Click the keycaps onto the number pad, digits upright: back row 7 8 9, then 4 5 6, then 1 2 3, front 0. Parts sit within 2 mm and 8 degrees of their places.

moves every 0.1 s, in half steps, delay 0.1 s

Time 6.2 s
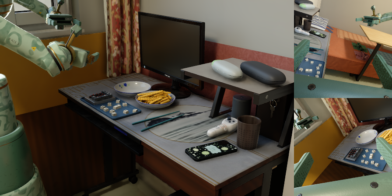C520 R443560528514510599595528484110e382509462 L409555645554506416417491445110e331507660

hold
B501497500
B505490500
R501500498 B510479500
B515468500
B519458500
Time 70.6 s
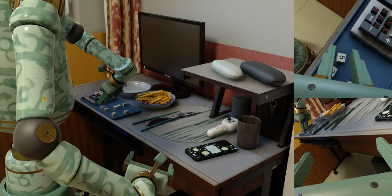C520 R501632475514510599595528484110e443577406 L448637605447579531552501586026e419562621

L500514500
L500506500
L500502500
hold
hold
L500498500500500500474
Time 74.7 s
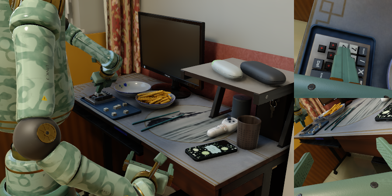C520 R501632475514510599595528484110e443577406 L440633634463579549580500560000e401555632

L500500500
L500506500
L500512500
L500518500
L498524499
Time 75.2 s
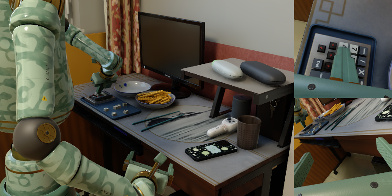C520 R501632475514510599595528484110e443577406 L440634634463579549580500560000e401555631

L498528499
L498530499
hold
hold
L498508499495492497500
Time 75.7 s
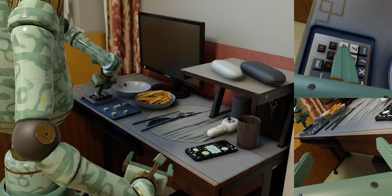C520 R501632475514509599595527484110e443577406 L440634634462577551580500560000e402556630

L498490499493482497526
L505480494494472495500
L512476488498464495500
L520482481497460496500
L530490479497460496500
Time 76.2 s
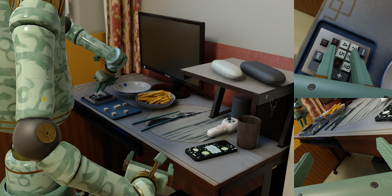C520 R501631475514510599595528484110e443577406 L442631633454580539565500576026e404555631

L538496476497460496500
L540500472497460496500
L540500470497460496500
L540500472500462496500
L540500472500462496500
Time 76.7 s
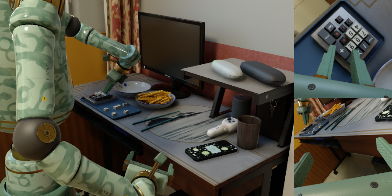C520 R501632475514510599595528484110e443577406 L452630626446582519534500594026e415555628

L540500472500460496500
L540500470500460496500
L540500470500460496500
L540500472500460496500
L540504472500460496500
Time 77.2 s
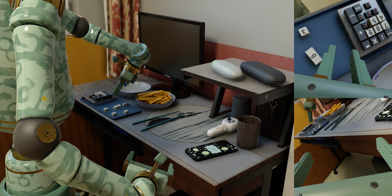C520 R501632475514510599595528484110e443577406 L462630619445584500499500600026e425555623

L538508476500462496500
L533510478500462496500
L524510482500468496500
L514510489502474496500
L507506494501486498500
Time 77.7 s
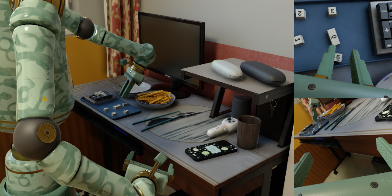C520 R501632475514510599595528484110e443577406 L471632613451585482467500594026e431556618

hold
L500500500
hold
L497502501
L500514500
L500528500
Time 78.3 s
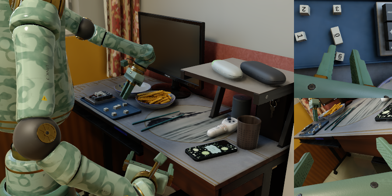C520 R501632475514510599595528484110e443577406 L471633613452586481463500593026e431557618

L501532498
L501524498
L500514500
L500506500
L500502500
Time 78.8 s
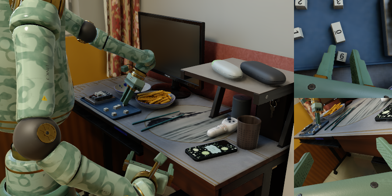C520 R501632475514510599595528484110e443577406 L471639613452586481463500593026e434559613

hold
hold
L500500500500500500474
hold
hold
hold
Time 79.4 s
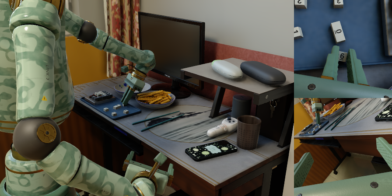C520 R501632475514510599595528484110e443577406 L472640613452586481463500593015e434559613

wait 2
L497482501500508500500
L497464501500518500500
L496452505500528500500
L496452505499534502500
L492462507499538502500
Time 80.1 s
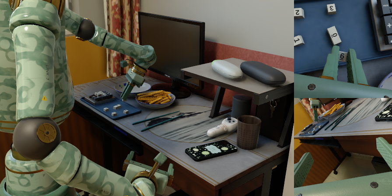C520 R501632475514510599595528484110e443577406 L471632613450586488477500597015e432557617

L487476509499540502500
L484490510500540500500
L484496510500540500500
L484500510499540502500
L484500510499538502500
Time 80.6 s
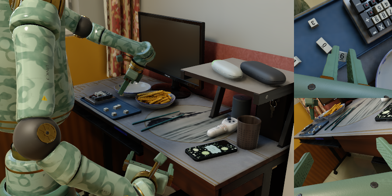C520 R501632475514510599595528484110e443577406 L468628615449586506513500599015e429555620

L484500510500538500500
L484500510500538500500e477510507
L486498511500540500500
L486500511500540500500
L486500511500540500500
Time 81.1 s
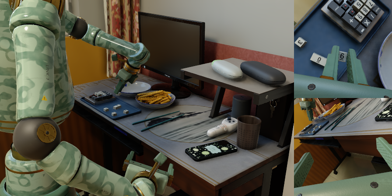C520 R501632475514510599595528484110e443577406 L464628618454586524547500588015e423557622

L484500510500538500500
L487498509500538500500
L486500511502538501500
L486500511502540501500
L486498511500540500500
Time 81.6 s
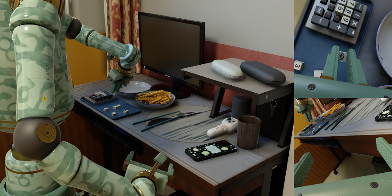C520 R501632475514510599595528484110e443577406 L460628621465585539574500567015e417557625

L485500508500540500500
L487500509500538500500
L487500509500538500500
L487500509500540500500
L487500509500540500500
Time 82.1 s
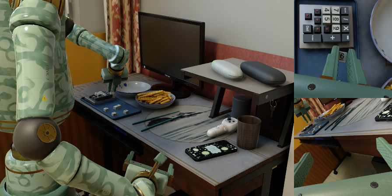C520 R501632475514510599595528484110e443577406 L457628623481586548593500536015e408556629

L487498509500538500500
L487498509500538500500
L487500509500540500500
L487500509500540500500
L488500507500538500500
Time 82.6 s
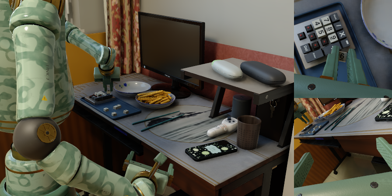C520 R501632475514510599595528484110e443577406 L454628626499585552600500501015e399553633

L488500507500538500500
L488500507500540500500
L486498507500540500500
L486498507500540500500
L488498507500540500500
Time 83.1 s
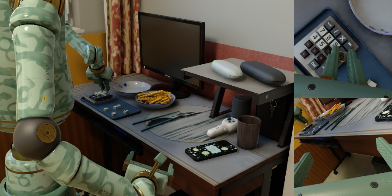C520 R501632475514510599595528484110e443577406 L450628628517585549594500466015e389547636

L488500507500538500500
L486500507500538500500
L486502507499540502500
L489504506497540501500
L489506504498538499500
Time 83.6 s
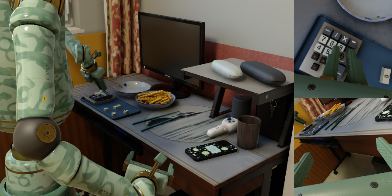C520 R501632475514510599595528484110e443577406 L447628629533586540576501435015e380539639

L492506503500532500500
L495506502500526500500
L497504501500516500500
hold
hold
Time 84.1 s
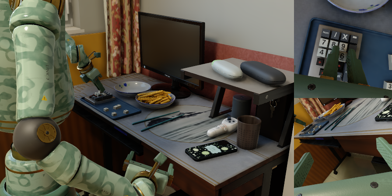C520 R501632475514510599595528484110e443577406 L446630630541586531559501420015e375535639

hold
L500508500498498499500
L501518498
L500518500
L500512500
L500508500
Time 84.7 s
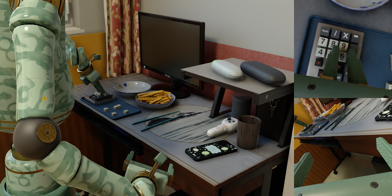C520 R501632475514510599595528484110e443577406 L446633630541586531560500420015e376536639

L501504498500498500510
L500502500500498500507
hold
hold
L500498500
L500494500
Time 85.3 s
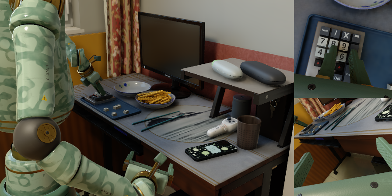C520 R501632475514510599595528484110e443577406 L446634630541586531561500421022e376537639

L500492500
L500494500
hold
hold
L500498500500500500478
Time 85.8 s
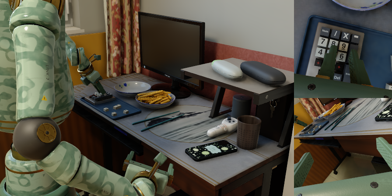C520 R501632475514510599595528484110e443577406 L446633630541586531561500421022e376537639

hold
hold
hold
L500502500
L500506500
L500512500
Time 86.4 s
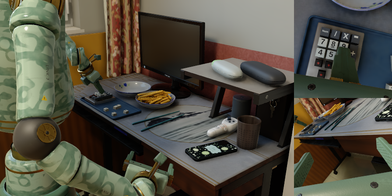C520 R501632475514510599595528484110e443577406 L446633630541586531561500421000e376537639

L500522500
L498530499
L498536499
L498540499
hold
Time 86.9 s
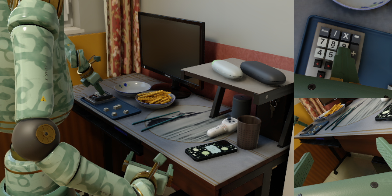C520 R501632474514509599595527484110e443577406 L446634630542584533561500421000e377538638

hold
L498514499494492504500
L498490499494482504526
L503480495496472503500
L510474489500464500500
